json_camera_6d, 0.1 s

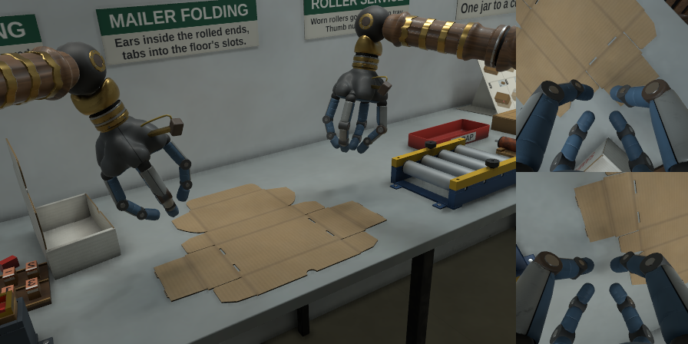R 226 -69 1026, -14 96 23, -85 -24 47, 40, tips 0 -30 179, 30 0 179, 0 30 179, -30 0 179. L -175 58 794, 38 78 49, 47 29 -84, 40, tips 0 30 179, 30 0 179, 0 -30 179, -30 0 179. Base. Camera 1283, -8 -92 -38
{"right": {"position": [0.226, -0.069, 1.026], "rotation": [-0.508, 0.131, -0.851, -0.850, -0.236, 0.471], "gripper": 0.040, "thumb": [0.000, -0.030, 0.179], "index": [0.030, 0.000, 0.179], "middle": [0.000, 0.030, 0.179], "ring": [-0.030, 0.000, 0.179]}, "left": {"position": [-0.175, 0.058, 0.794], "rotation": [0.798, -0.548, 0.252, 0.465, 0.293, -0.835], "gripper": 0.040, "thumb": [0.000, 0.030, 0.179], "index": [0.030, 0.000, 0.179], "middle": [0.000, -0.030, 0.179], "ring": [-0.030, 0.000, 0.179]}, "base": [0.000, 0.000, 0.000]}

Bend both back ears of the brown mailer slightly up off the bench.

{"right": {"position": [0.204, -0.046, 1.028], "rotation": [-0.615, 0.058, -0.786, -0.765, -0.285, 0.577], "gripper": 0.041, "thumb": [0.000, -0.031, 0.179], "index": [0.030, 0.000, 0.179], "middle": [0.000, 0.030, 0.179], "ring": [-0.030, 0.000, 0.179]}, "left": {"position": [-0.172, 0.071, 0.818], "rotation": [0.790, -0.565, 0.237, 0.466, 0.303, -0.831], "gripper": 0.042, "thumb": [0.000, 0.030, 0.179], "index": [0.030, 0.000, 0.179], "middle": [0.000, -0.030, 0.179], "ring": [-0.030, 0.000, 0.179]}, "base": [0.000, 0.000, 0.000]}
